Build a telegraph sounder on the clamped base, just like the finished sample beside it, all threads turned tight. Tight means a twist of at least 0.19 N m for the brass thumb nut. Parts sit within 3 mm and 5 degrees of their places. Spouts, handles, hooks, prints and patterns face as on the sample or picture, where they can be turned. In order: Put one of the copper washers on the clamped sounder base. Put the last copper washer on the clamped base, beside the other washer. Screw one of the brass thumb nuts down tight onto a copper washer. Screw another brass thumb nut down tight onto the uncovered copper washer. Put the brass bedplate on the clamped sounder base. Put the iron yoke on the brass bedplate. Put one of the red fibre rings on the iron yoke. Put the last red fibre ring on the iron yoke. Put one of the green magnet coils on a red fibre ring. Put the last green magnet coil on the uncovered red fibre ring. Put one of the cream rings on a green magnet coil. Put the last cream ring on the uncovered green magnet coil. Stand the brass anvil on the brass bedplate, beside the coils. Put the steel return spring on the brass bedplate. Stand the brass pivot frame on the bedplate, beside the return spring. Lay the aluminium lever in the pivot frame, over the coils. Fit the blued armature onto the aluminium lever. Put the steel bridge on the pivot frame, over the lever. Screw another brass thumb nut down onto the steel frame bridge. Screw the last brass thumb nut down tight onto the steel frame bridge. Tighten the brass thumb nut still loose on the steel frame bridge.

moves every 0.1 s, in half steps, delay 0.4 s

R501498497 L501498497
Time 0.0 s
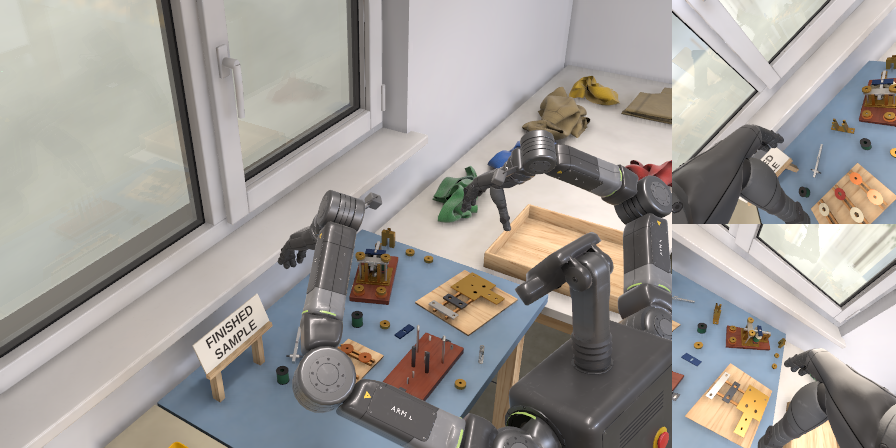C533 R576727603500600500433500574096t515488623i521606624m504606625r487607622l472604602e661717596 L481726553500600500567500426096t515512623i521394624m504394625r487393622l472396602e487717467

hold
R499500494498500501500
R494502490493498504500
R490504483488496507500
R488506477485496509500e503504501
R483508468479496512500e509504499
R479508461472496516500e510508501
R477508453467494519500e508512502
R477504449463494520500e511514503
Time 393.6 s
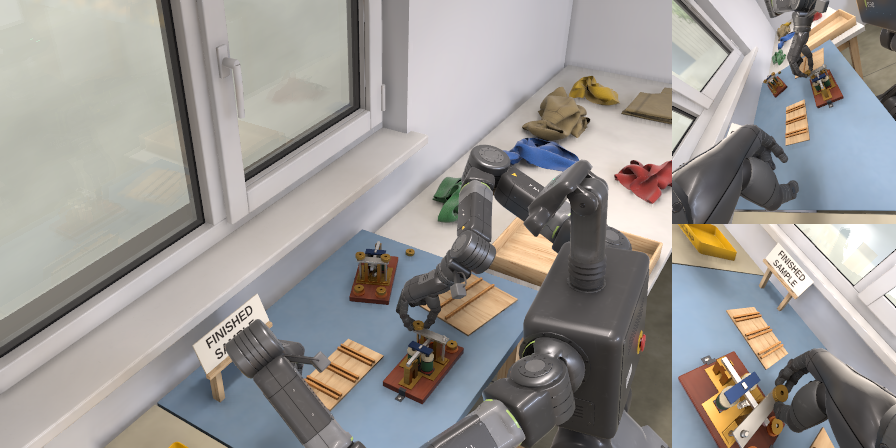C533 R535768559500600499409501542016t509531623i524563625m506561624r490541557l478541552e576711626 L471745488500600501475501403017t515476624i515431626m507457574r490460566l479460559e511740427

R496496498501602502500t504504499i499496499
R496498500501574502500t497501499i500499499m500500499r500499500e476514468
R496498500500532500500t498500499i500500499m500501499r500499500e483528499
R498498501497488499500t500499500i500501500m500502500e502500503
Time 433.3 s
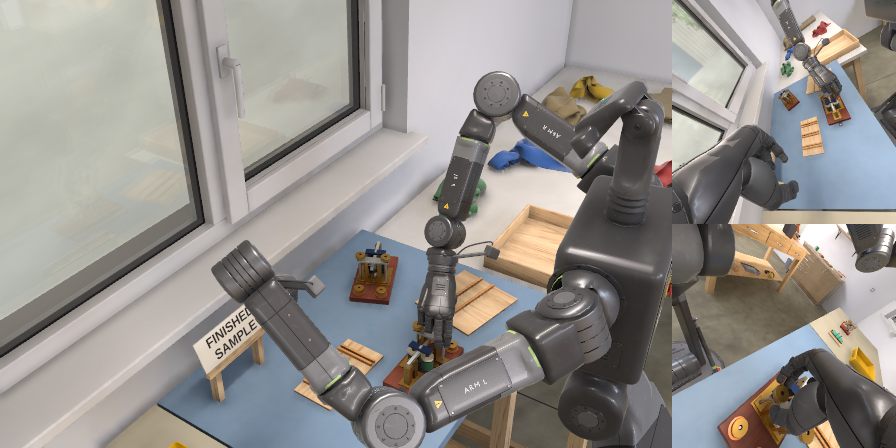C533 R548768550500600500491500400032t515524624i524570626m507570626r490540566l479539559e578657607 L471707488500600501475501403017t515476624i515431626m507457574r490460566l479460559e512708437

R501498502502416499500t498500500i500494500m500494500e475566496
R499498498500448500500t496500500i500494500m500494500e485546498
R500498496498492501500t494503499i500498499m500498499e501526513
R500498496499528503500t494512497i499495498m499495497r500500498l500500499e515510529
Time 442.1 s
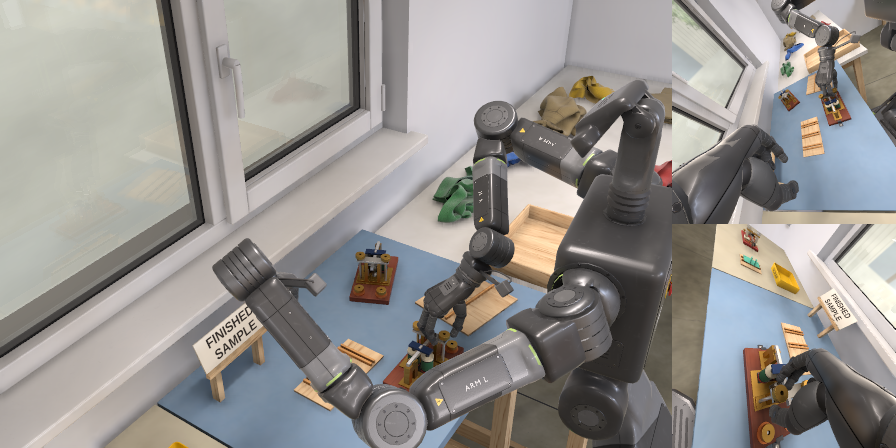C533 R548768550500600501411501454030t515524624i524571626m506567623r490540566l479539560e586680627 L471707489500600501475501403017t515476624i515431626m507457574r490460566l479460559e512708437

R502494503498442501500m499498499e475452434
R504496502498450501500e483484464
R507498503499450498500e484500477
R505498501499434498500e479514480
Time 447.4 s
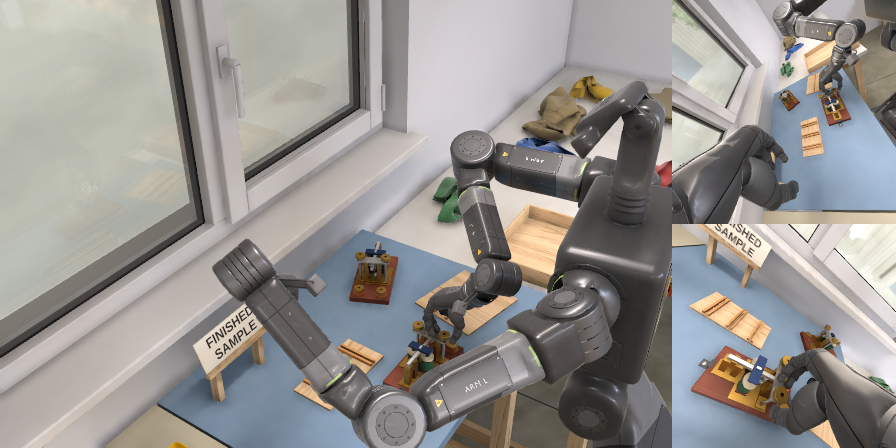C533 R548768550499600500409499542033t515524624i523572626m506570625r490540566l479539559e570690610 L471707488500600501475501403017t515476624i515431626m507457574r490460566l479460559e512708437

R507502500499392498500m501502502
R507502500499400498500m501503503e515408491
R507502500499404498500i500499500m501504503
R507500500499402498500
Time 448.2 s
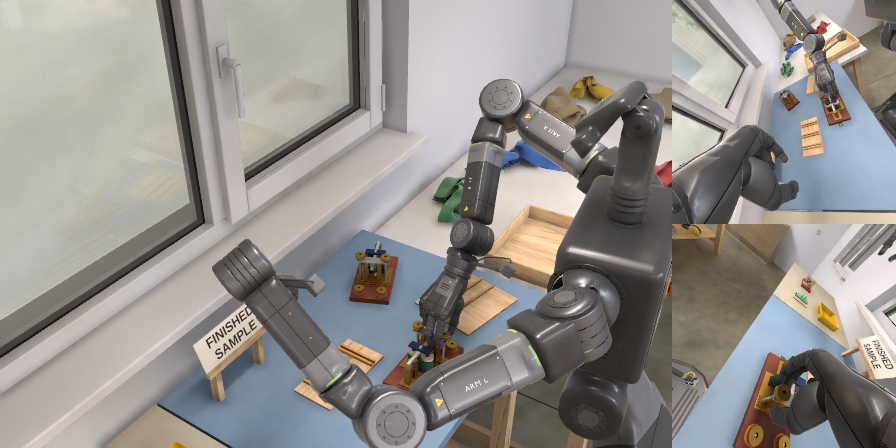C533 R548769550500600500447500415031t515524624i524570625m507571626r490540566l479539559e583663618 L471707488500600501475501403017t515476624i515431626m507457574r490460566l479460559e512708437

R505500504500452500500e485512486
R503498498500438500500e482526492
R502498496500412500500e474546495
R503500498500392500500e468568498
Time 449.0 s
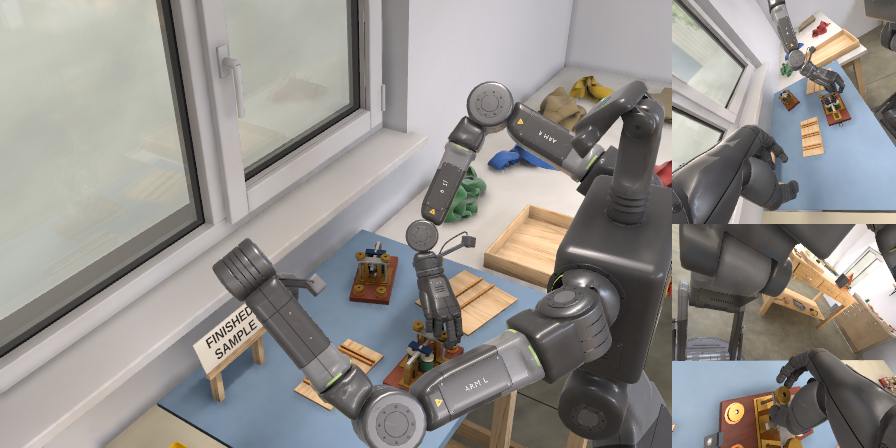C533 R549768550500600500549500413032t517523625i524570625m507570625r490540566l479539559e573666607 L471707488500600501475501403017t515476624i515431626m507457574r490460566l479460559e512707437

R499498494498496501500t491500500i499500500m499500500e503538517
R499500494499538503500t491507498i499497499m499497498r500500499l500500499e523538547
R499500494499578503500t492518495i499492498m499492497r500500497l500500497
R502498496498604501500t495527490i498487496m500486494l501500497
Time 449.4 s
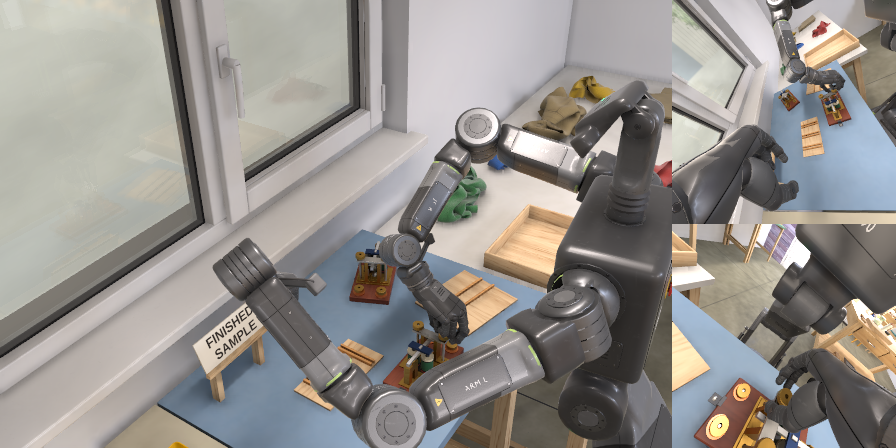C533 R549768551501600501588500453024t525527624i524565625m507565625r490540566l479539559e569681606 L471707489500600501475501403017t515476624i515431626m507457574r490460566l479460559e512707437

R503496498497614502500t497524490m500486494r500500497
R502494496497614502500t498521492i499490497m499484494r500500497l501501498
R498492497498614504500t498517494l500500498
R493492497499598503500t497514495i499495498m499487495r500500497l500500498
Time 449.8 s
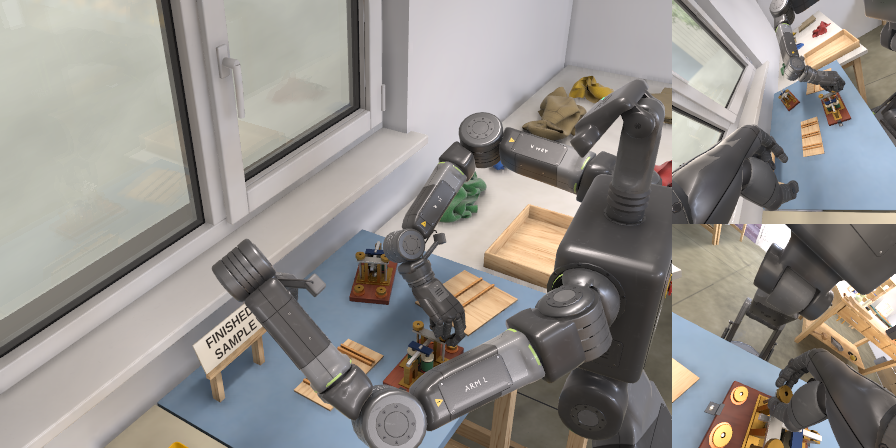C533 R549769551501600502549501413011t521536622i523560624m507564625r490540563l479539557e577684618 L471707489500600501475501403017t515476624i515431626m507457574r490460566l479460559e512707437

R493494500498564501500t496510497i499497499m500489496l500500498
R492494502497540502500t495504499i499500500m500492497r500501497l500501498
R493494504498530504500t495501499i500501500m500494497l500501498
R496494505499528503500t495499500i500502501m500495498
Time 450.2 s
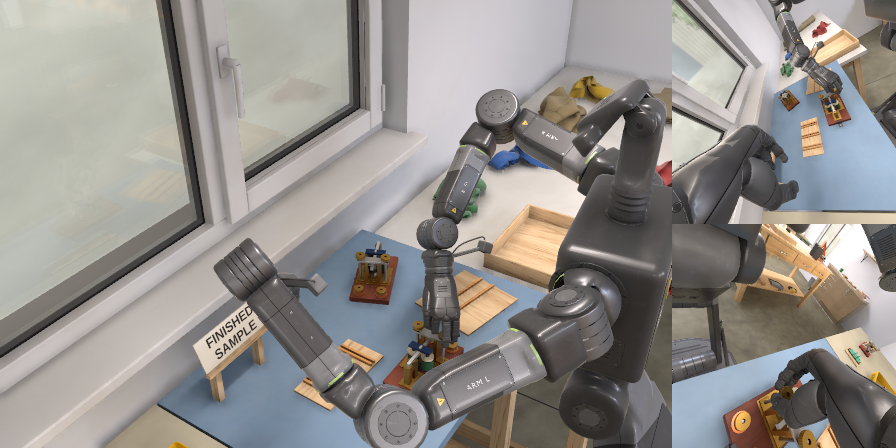C533 R550769550501600501486501401008t522538622i523558623m506564625r490540560l479540554e584671623 L472707488500600501475501403017t515476624i515431626m507457574r490460566l479460559e512707437

R496494505498528501500t495497501i500502501m500496499r499501499l500501499
R496494505498528501500t496500500m499493497
R496494505499526503500t497503499i500499499r500502499
R496494505499526503500t498506499i500497499m499492497e495478475
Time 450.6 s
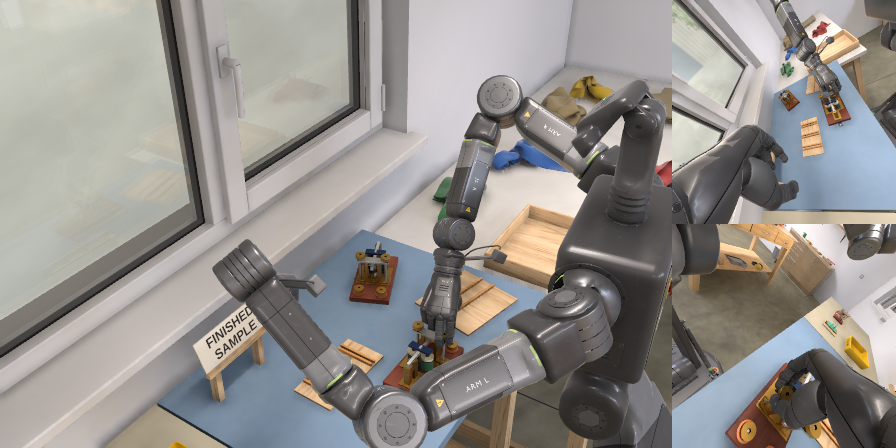C533 R550769549501600500463501407012t521535622i523560624m506565625r491541557l478541552e582663617 L471707488500600501475501403017t515476624i515431626m507457574r490460566l479460559e512707437

R498494504499546503500r500501499e498484480
R496494505501578502500t498507498m500492497e492488475
R497496507501602502500t498507498i500499500m500493498e483506480
R498496508503612501500t498505498m500494498e479542503
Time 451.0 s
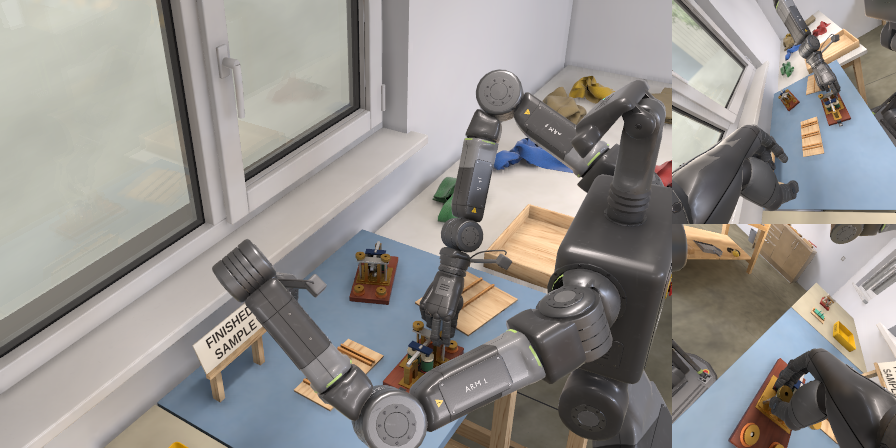C533 R549769549501600499447500415015t520533623i523561624m506564625r490543556l478542551e581657611 L471707488500600501475501403017t515476624i515431626m507457574r490460566l479460559e512707437

R500496512503616501500t498504499i500501500m500495498e476586526
R504498514503614498500t498503499m500496498r500500501l500500501e471624526
R506502518503616498500t496500500i500503501m499498499r500498510l501498508e464632505
R507502519503618498500t495500500m498495498e459620473
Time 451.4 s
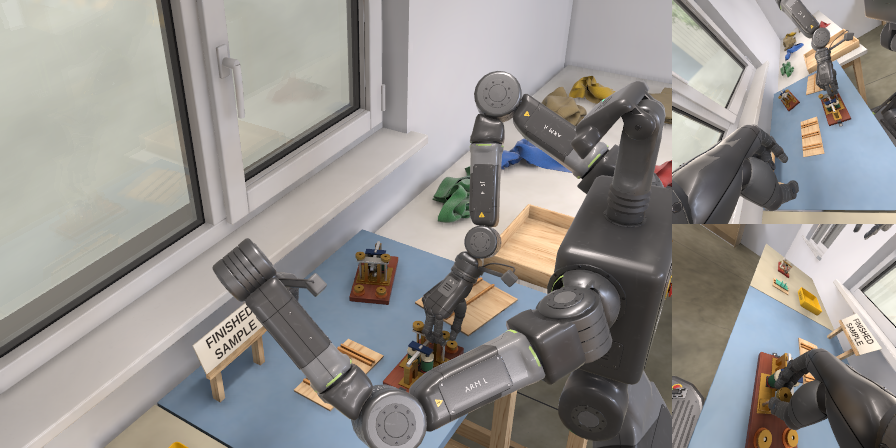C533 R548768548500600498407499464015t520531624i523559624m506563626r490543556l478542551e578660609 L471707488500600501475501403017t515476624i515431626m507457574r490460566l479460559e512707437

R511504522505618497500m496492497e459592450
R515504526506618494500t499500500m495490496e463562438
R522504529506604494500t501494500i500506500m494495496e474548448
R528504532508574493500t501493500i500508500m492497496e487544470
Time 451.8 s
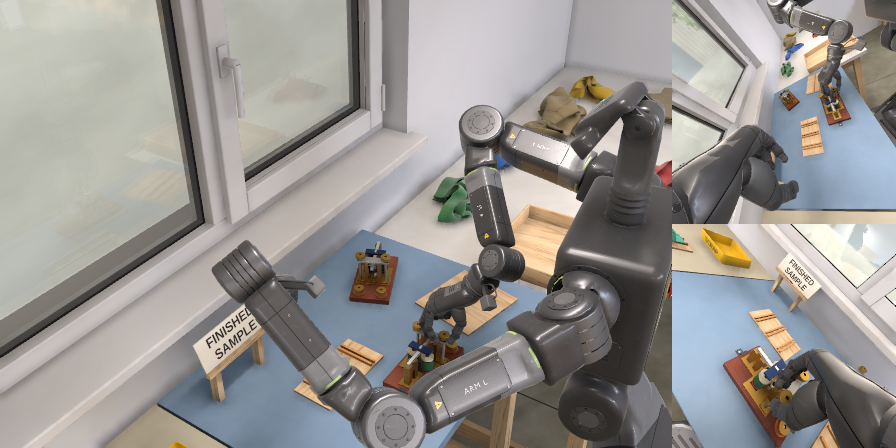C533 R547768547499600497409500541020t516531624i523562625m511569627r490541564l479539558e570685610 L471707488500600501476501403017t515476624i515431626m507457574r490460566l479460559e512707437

R533506532508540493500m493500497e496534489
R515502510503502498500m497501499
R503502498503464498500i501504501m501503502
R500502496502424496500i501504501m502503502
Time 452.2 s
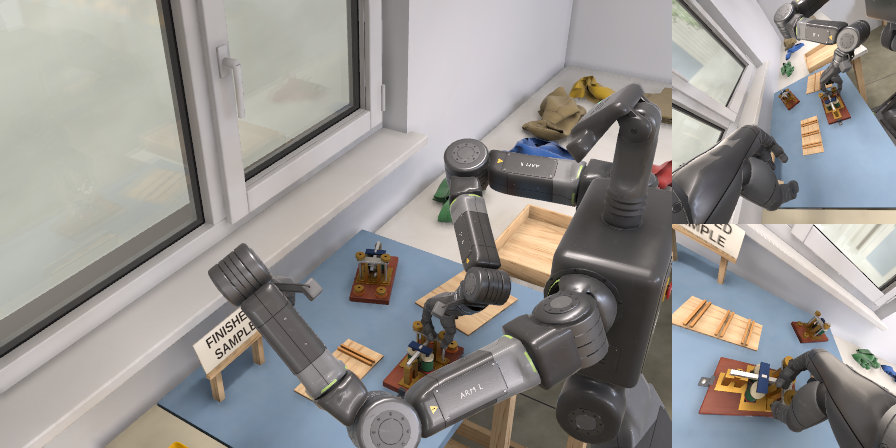C533 R547768549499600499455501589025t515526624i523565625m506566624r490541566l479539559e566696602 L470707488500600501475501403017t515476624i515431626m507457574r490460566l479460559e511707437

R500504500501398497500
R505504504501388497500m501501501e545462576
R508504505499384498500
R509504504499384498500e566458580
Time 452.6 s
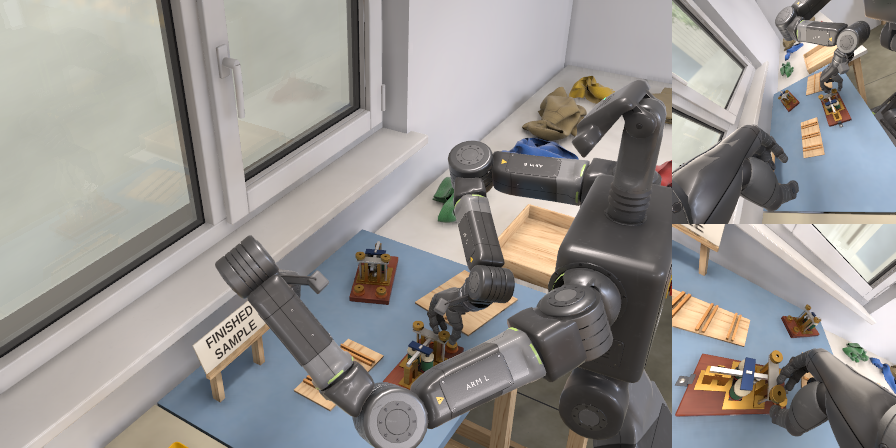C533 R549768550499600500437500578030t515524624i523569625m505569625r490541566l479539559e567694604 L471707489500600501475501403017t515476624i515431626m507457574r490460566l479460559e512708437

R508502502500384500500e566442568
R507502500500386500500i500499500m501504502
R507502500500386500500m501505502e540422520
R507502500499388498500
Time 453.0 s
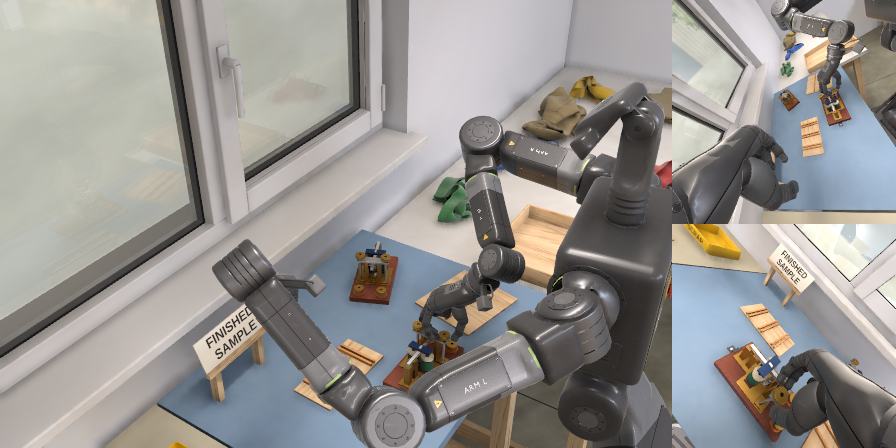C533 R548768550500600500400500498031t515524624i524571626m506567624r490541566l479539559e578685619 L471706489500600501475501403017t515476624i515431626m507457574r490460566l479460559e512708437

R505502501499394498500m501506503
R504498502500404500500m500501500
R504496502500412500500m500499499e466440420
R505496501499408498500e469476439
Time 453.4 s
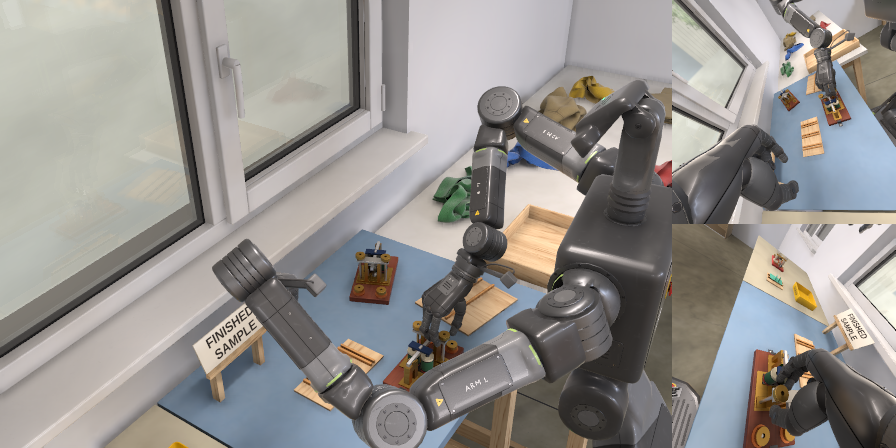C533 R548769550500600500425500434032t515524624i524571626m507570626r490541566l479540559e585669623 L471707488500600501475501403017t515476624i515431626m507457574r490460566l479460559e512707437

R507498503499398498500e470514465
R508498505499390498500e469544486
R507500503500388500500e468564498
R504500502502388499500e466580497
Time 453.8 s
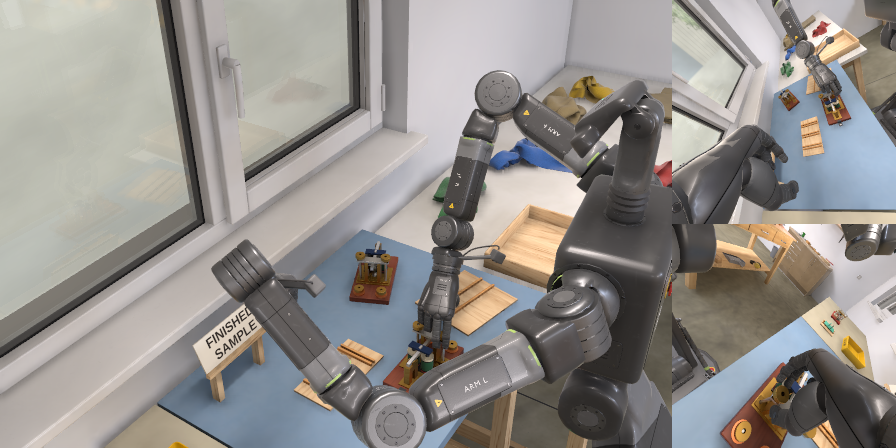C533 R548768549500600500493500400032t515524624i524570626m507570625r490541566l479539559e579658609 L471707488500600501475501403017t515476624i515431626m507457574r490460566l479460559e512708437

R504500502502390499500t500499500i499498500e468586493
R500498500500408500500i499494500m500495500e472578489
R499498498500438500500i500494500e481554488
R499498494498466501500i500495500m499495500
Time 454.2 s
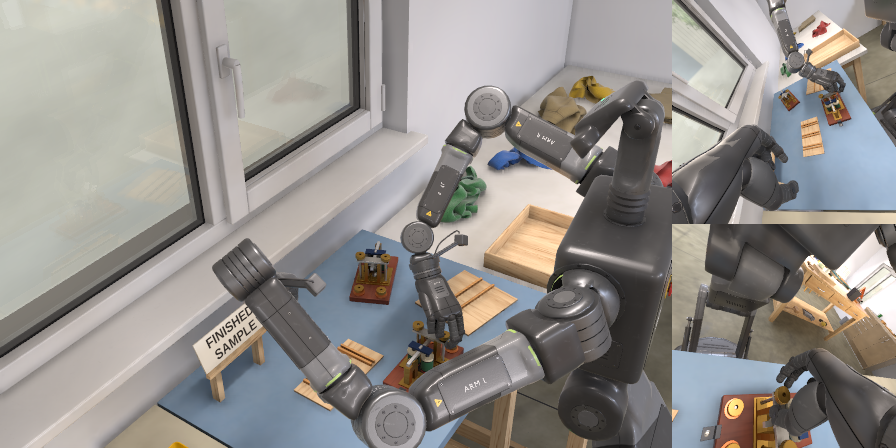C533 R549768550500600500559500419033t518523624i524570626m507570625r490541566l479539559e573669607 L471707489500600501475501403017t515476624i515431626m507457574r490460566l479460559e512707437

R500498493498484501500t491500500i500498499m499499499
Rt491510498i499494498m499494498r500500498l500500499
Rt493521494i499489496m500490495r500500497l500500497
Rt494526491i498487496m500486495r500500497
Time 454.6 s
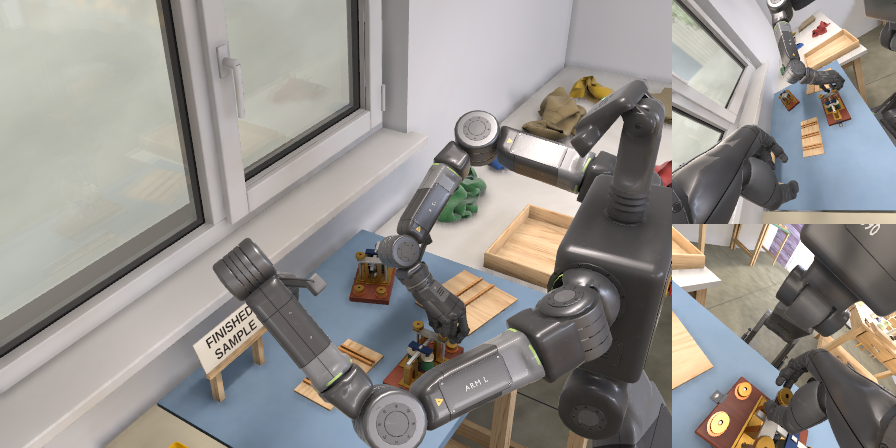C533 R549768551501600501590500457024t525526623i524564626m506566625r490541566l479539559e569681606 L471707489500600501475501403017t515476624i515431626m507457574r490460566l479460559e512707437

R500498493t495518493m500487495r500500497l501500498
Rt495513495m499486495r500500497l501501498
R500496493498510501500t494510497l501501498e504512511
R500496493498524501500t494507498i500494498m499489496r500500497l500500498
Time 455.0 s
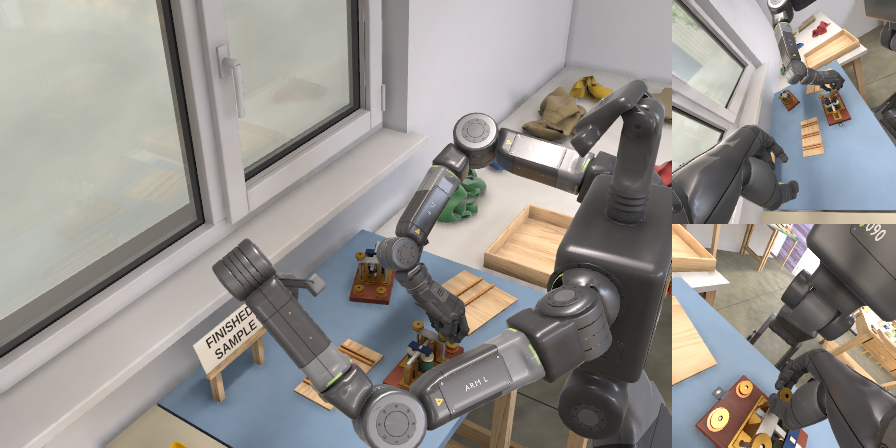C533 R549769551501600501591500458006t524539620i523556623m506564624r490541563l479540557e569681605 L471707488500600501475501403017t515476624i515431626m507457574r490460566l479460559e512707437

R499498494498552504500t493504499i500497499m500492497l500500498
R499498494498584504500t493501500i500500501m500494498r500501497l500500498
R499498494499608503500t493498501i500501501m500495499l500501498
R497498495498614501500t493496502i500501501m500495499
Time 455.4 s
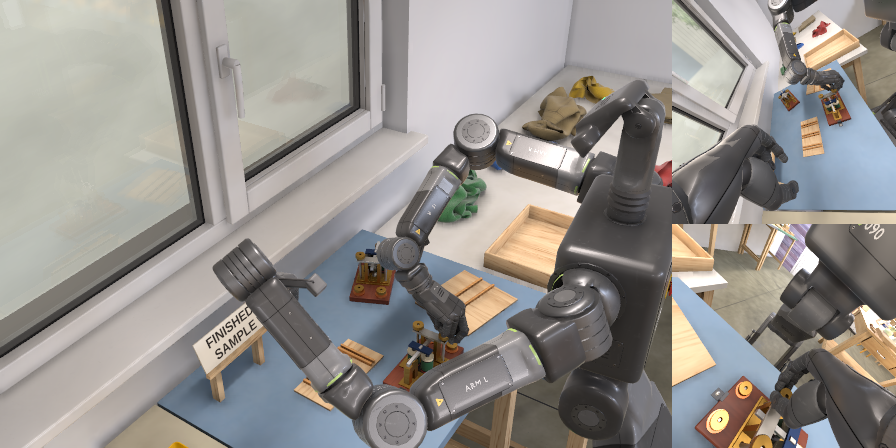C533 R549769551501600501588500452005t524539621i523555623m506563625r490541560l479540554e570682608 L471707488500600501475501403017t515476624i515431626m507457574r490460566l479460559e512707437

R496498498497616502500t494495501i500502500m500496498r499501500l500501500
R495498499498616504500t495496501m499496499r499501501l500500501
R496496500499604503500t497497500i500501500m499497499r500500503l500499503
R497494499498584501500t499499500i499499500r500499503
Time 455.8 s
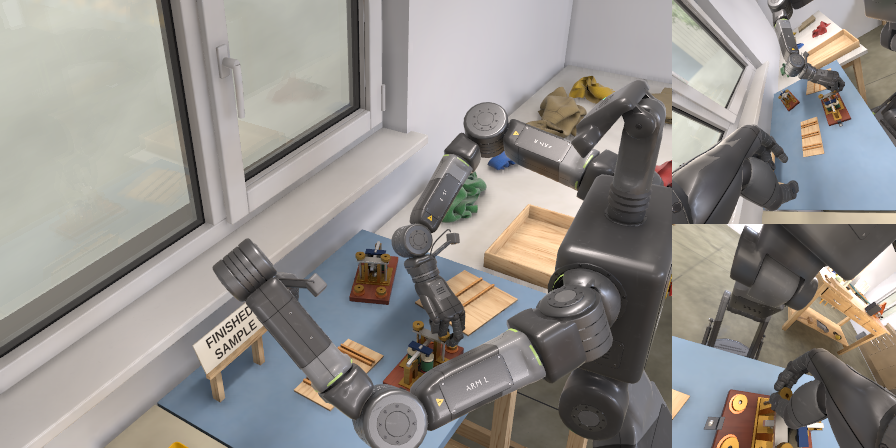C533 R550769550501600501539501408010t522535623i523557624m507565626r490541557l479541552e579678619 L471707488500600501475501403017t515476624i515431626m507457574r490460566l479460559e512707437

R498494501498570501500t500502500i499497500
R499494503497564502500t501505499i499496499m500497499e488446449
R500494504499566503500r500501499l501500499e490464459
R500496504501570502500t500503499i499497499e490480471
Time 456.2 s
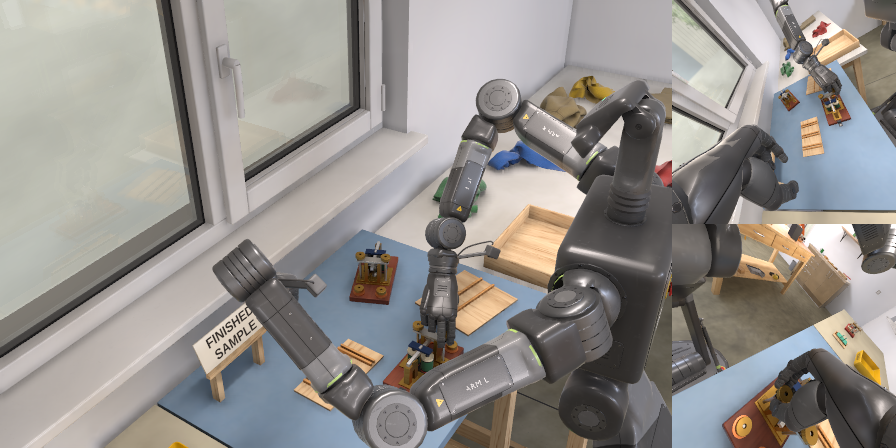C533 R549769550501600501469501405018t518530624i524560625m506565626r490541560l478540554e582664617 L471707488500600501475501403017t515476624i515431626m507457574r490460566l479460559e512707437

R501498506503570501500t499502499m500498499e489496481
R500496504501580502500i499497499e487518498
R501496506501598502500r500500501l500500501e482556517
R502498508500610500500t500505499i499496498e475598529
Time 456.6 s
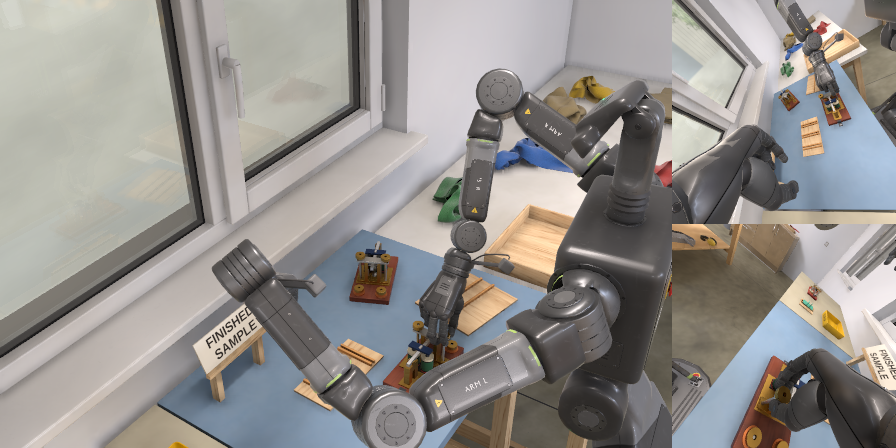C533 R549769549501600499429500429017t519530624i524561626m506564626r490542560l479540554e580656609 L471707488500600501475501403017t515476624i515431626m507457574r490460566l479460559e512707437

R505500509500612500500t498508498m499492497r500500499l500501499e468634521
R505502513502616499500t498511497i500495498m498488496r500501497l500501498e465654504
R507502516502616496500t499511497i500496499m497486495e464634475
R511504522504618495500t500510498m496485495r500501498l500501498e460586445
